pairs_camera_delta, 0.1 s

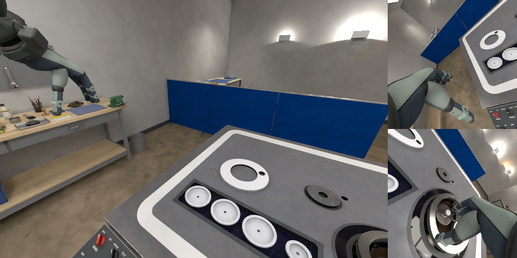R 513 343 368, 1 91 42, 59 -35 73, 41, tips 12 3 105, 12 76 106, 5 36 62, -9 34 55. L -263 -57 368, 0 91 42, -22 41 -88, 81, tips 13 10 103, 18 -89 104, 3 -89 105, -11 -90 102. Base. Camera 642, 0 -91 -42

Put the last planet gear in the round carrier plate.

done
